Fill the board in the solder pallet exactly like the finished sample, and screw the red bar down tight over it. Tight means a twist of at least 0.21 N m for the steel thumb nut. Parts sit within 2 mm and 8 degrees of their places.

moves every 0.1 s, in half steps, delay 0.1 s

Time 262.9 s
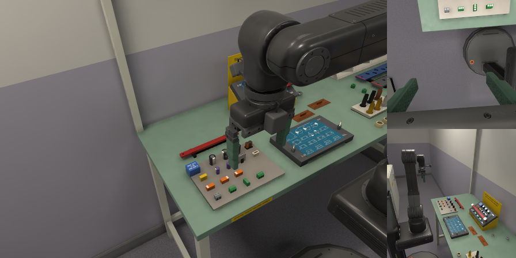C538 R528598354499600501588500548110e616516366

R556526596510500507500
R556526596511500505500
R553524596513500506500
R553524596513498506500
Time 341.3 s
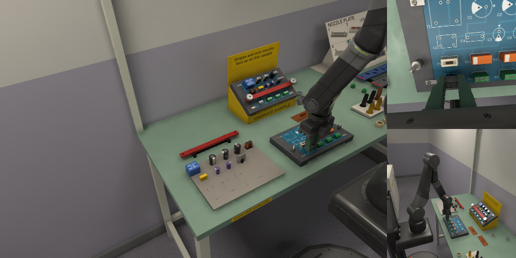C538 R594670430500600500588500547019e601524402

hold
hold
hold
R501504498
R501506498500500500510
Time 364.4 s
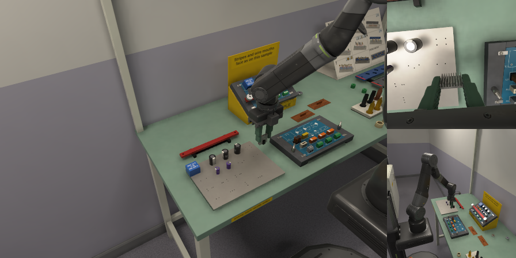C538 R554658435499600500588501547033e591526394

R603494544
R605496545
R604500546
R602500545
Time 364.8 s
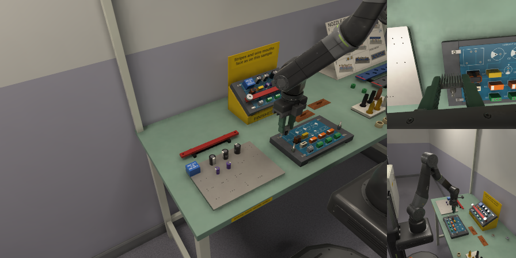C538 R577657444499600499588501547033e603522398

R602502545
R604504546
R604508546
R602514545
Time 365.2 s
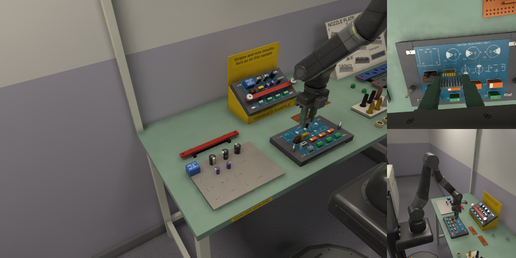C538 R599657454499600499588501547033e611522403

R597520542
R577532533
R550538522
R524528511
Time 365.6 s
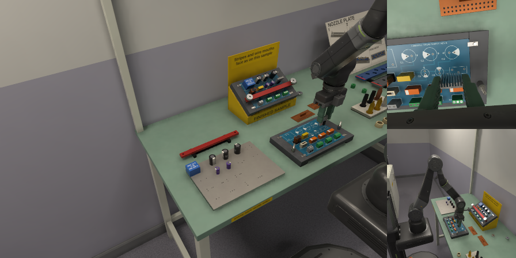C538 R617663461499600500588501547033e617524413

R508510503
hold
hold
hold
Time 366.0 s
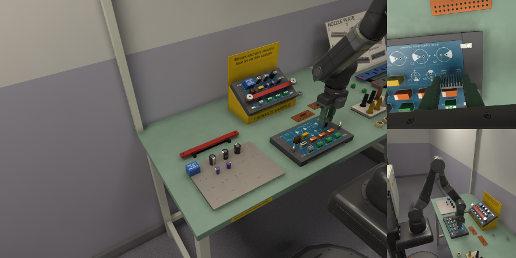C538 R619665463500600500588500547033e617526417

hold
R498500499
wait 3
R499502497
R499506497
R499508497
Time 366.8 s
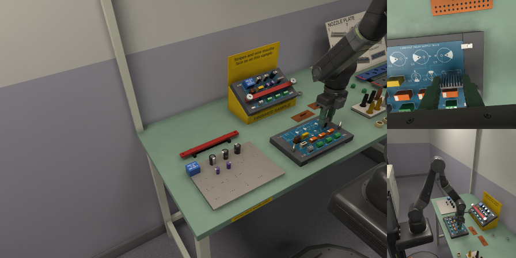C538 R619666462500600500588500547033e617526417

R500508500
hold
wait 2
R502500501
hold
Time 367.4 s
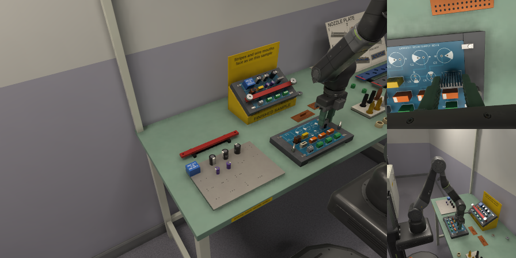C538 R618667462500600500588500547033e617527419

R502502501
hold
R499500497
hold
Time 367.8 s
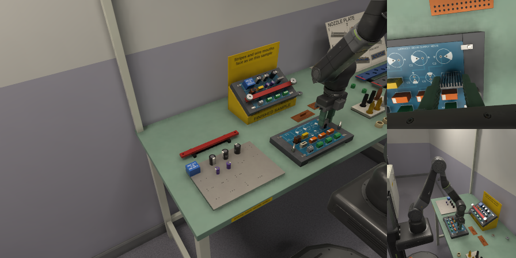C538 R619667463500600500588500547033e617527419

hold
hold
R499502497
R499506497500500500510
R499504497500500500505
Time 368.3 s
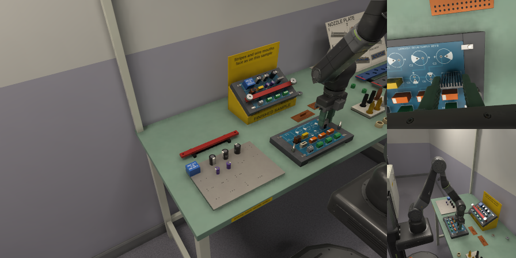C538 R619667463500600500588500547033e617527419

hold
R501500498
hold
hold
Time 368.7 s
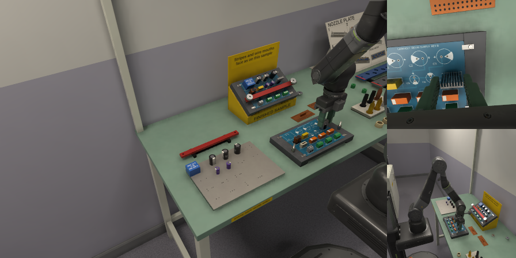C538 R619668462500600500588500547038e616527420

hold
hold
R499466497
R495434497
R470432484
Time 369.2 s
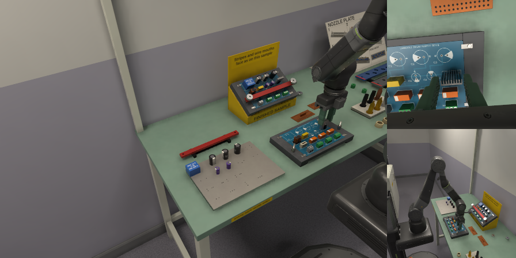C538 R618663463500600500588500547038e617526417

R440450471500500500492
R416474460
R403492454
R398500450
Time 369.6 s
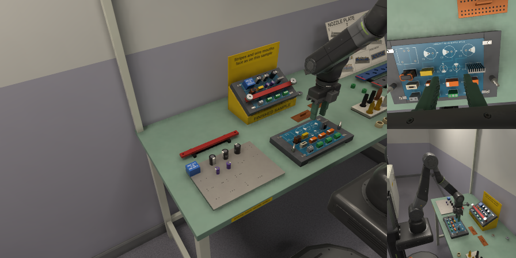C538 R605655456500600500588500547038e616521404

R398500450
R398500450
R397500452
R397500452
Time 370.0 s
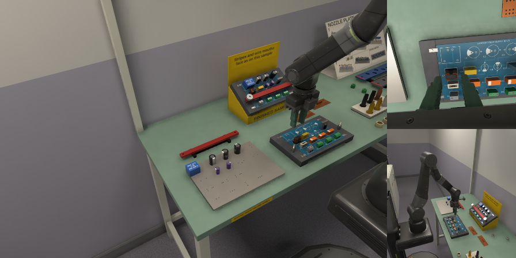C538 R582654446501600500588499547030e608521398

R397502452
R398502450
R397504452
R397504452
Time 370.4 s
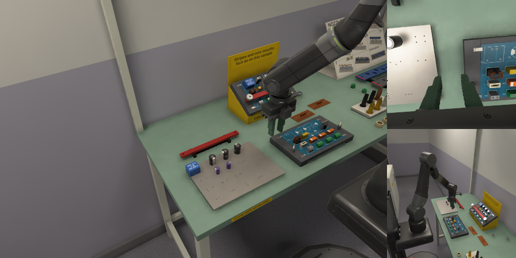C538 R560655436501600500588499547030e599523394

R397508452
R397512452
R400516451
R402524453
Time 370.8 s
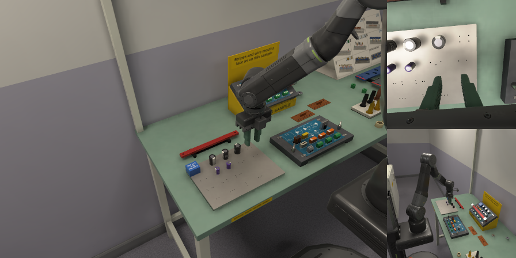C538 R538657426501600500588499547030e587527391

R408534457
R432546468
R459552482
R483534493
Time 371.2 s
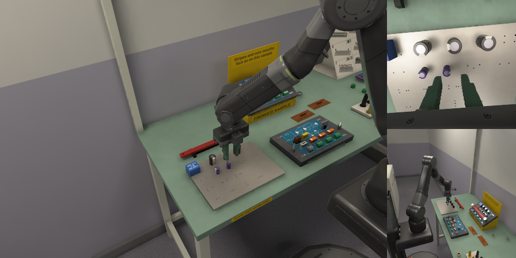C538 R520665419501600500588499547030e573534388

R497512498
hold
hold
hold
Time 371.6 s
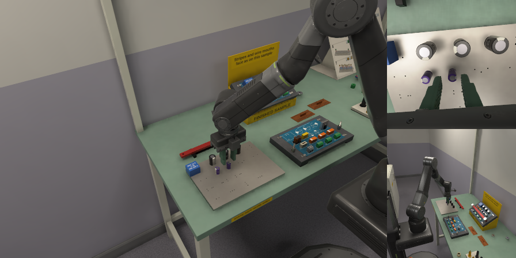C538 R519668418500600500588500547030e569537388

hold
hold
R504498501
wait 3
R503514499
R504530498
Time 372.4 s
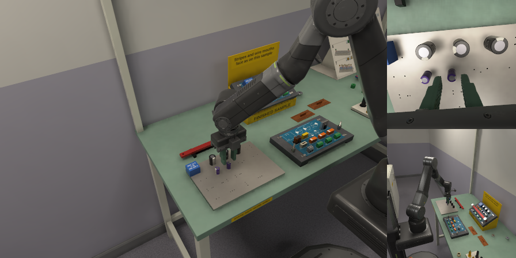C538 R519668418500600500588500547030e569537388

R503532499
R501522498
R503510499
hold
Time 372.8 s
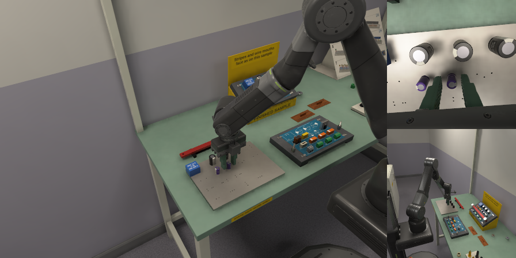C538 R519674418500600500588500547030e566540389

hold
R503498499500500500470
hold
hold
hold
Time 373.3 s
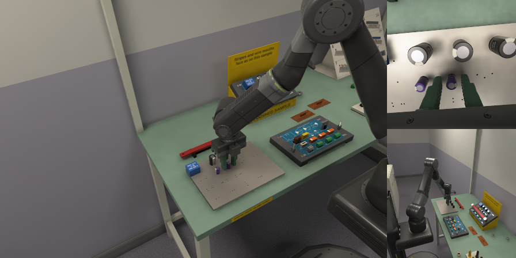C538 R519674418500600500588500547022e565540389

hold
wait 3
R500488500
R504476501500498500500
R525456510500492500500
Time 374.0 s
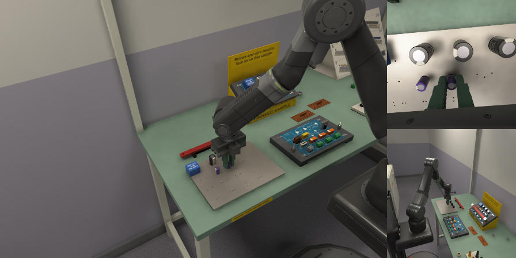C538 R519673418500600500588500547014e566540389

R547444520500484500500
R571448531500470500500
R588464538500458500500
R596478541500452500500
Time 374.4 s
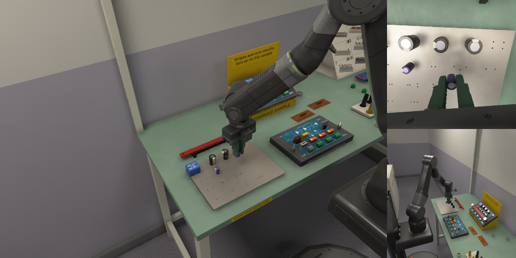C538 R531663423500600500579500562014e576533390

R597484542500450500500
R597490542501450498500
R596492544501450498500
R596496544501448498500
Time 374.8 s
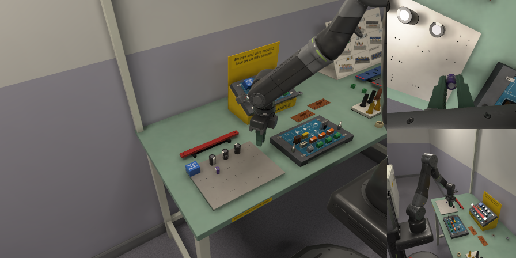C538 R551660432500600500551501586014e589527393

R599498543500448500500
R599498543500450500500
R597498542501450498500
R596500544503450499500
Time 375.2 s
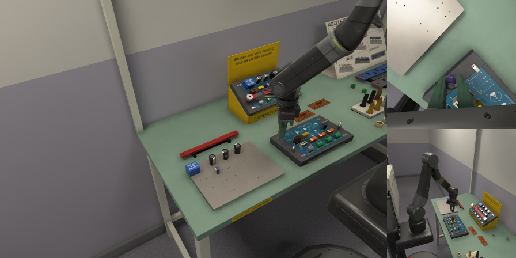C538 R572659441499600499515501599014e599524398

R596500544503448499500
R596500544501448498500
R596504544501450498500
R596512544501452498500
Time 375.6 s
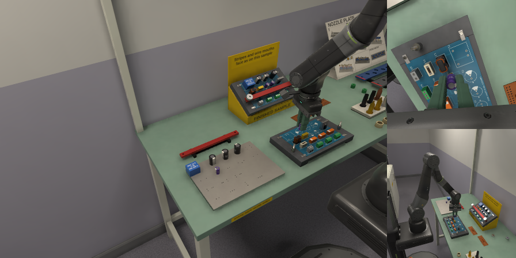C538 R593660450499600499477500597014e608522403

R591520540501458498500
R567534529501472498500
R539542517501486498500
R516530508
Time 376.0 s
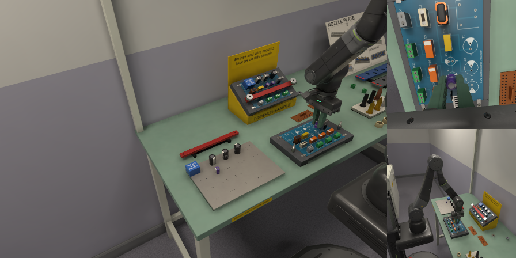C538 R609665457500600499453500588014e613524412

R506510502
R501500498
hold
hold
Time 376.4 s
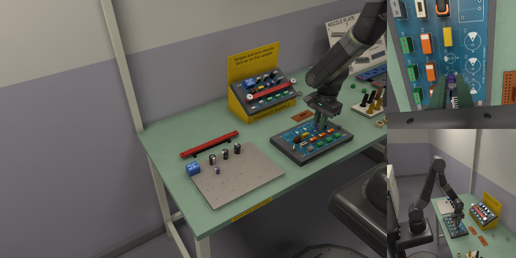C538 R611668457500600500452500588014e612526416

hold
R498500499
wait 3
R501502498
R501506498
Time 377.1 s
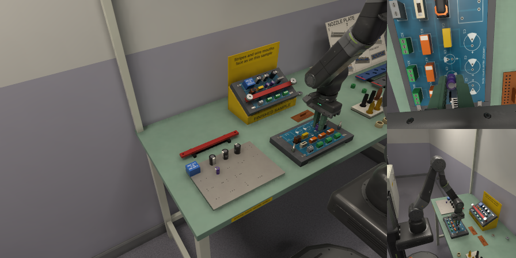C538 R610668458500600500452500588014e612527416

R501508498
R501508498
hold
hold
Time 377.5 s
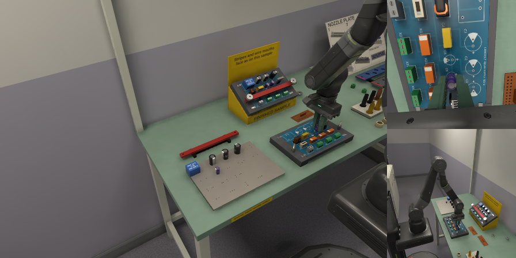C538 R610670457500600500452500588014e611527418

hold
R501504498
R500506500500500500510
R498504499500500500505
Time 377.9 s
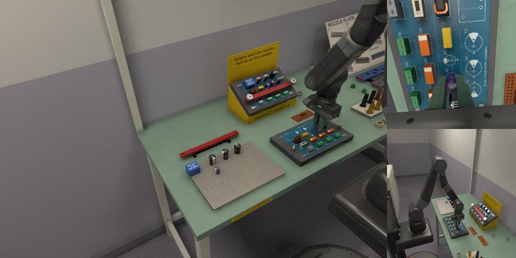C538 R611671457500600500452500588014e611528418

hold
hold
R501500498
hold
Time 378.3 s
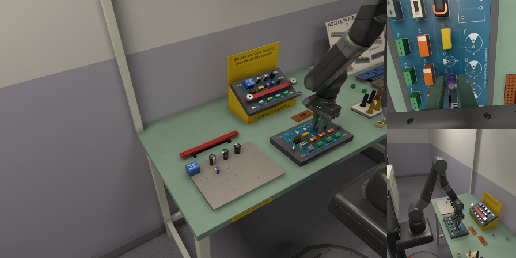C538 R610671458500600500452500588019e611528419

hold
hold
R501468498
R493442496500500500511
R460450477500508500500
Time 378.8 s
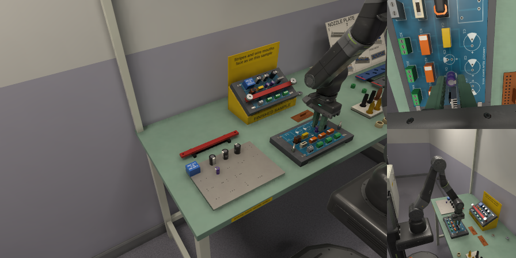C538 R610667458500600500452500588019e612527417

R422476462500520500500
R403490454500532500500
R402496453500544500500
R402498453499550502500
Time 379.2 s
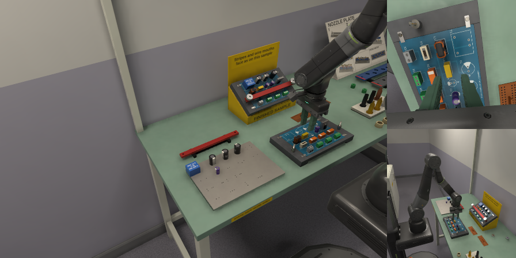C538 R594661450501600500469500595030e609523406

R401500454499550502500
R401500454499550502500
R401500454499550502500
R402500453499550502500
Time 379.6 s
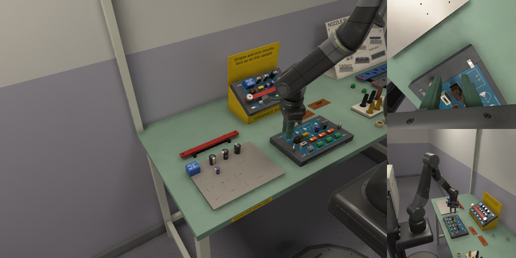C538 R572661441501600500505500600030e600524400

R402500453499550502500
R401500454500552500500
R399500453500552500500
R402502453499550502500
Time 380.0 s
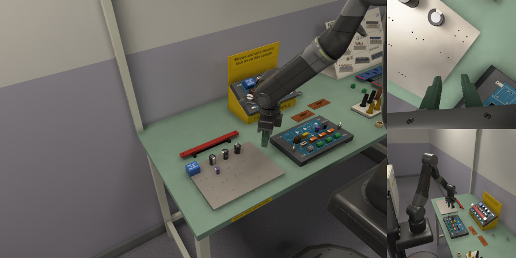C538 R551661431501600500542499591030e590526395

R401502454501550503500
R402504455501550503500
R403506454499550502500
R403508454499548502500
